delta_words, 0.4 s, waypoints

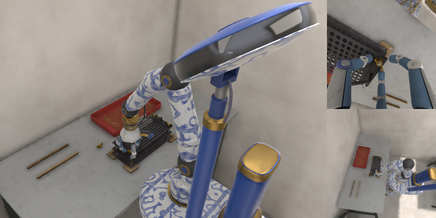R -78 1026 994, 1 100 2, -65 2 -76, 43, tips 0 -32 146, 25 14 146, -24 14 147. Base. Camera 1130, 4 61 79, 100 -7 0

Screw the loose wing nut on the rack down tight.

R right 4 away 4 tipnear 1 close 11t500505499i494496498m508497498 B500500500
